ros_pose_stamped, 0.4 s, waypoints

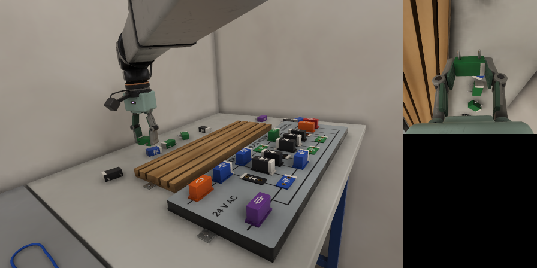R 802 -371 67, 3 -1 -100, 98 21 3, 45. Base. Camera 279 -12 256, 63 -72 -30, -77 -63 -9
pose: {position: {x: 0.8022, y: -0.3712, z: 0.0674}, orientation: {x: 0.628, y: 0.778, z: 0.005, w: 0.016}}
gripper: {position: 0.0447}
base: {forward: 0.0000, left: 0.0000, turn_left: 0.000}

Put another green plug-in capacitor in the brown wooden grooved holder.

pose: {position: {x: 0.7310, y: -0.4137, z: 0.0527}, orientation: {x: 0.763, y: 0.646, z: 0.000, w: 0.000}}
gripper: {position: 0.0299}
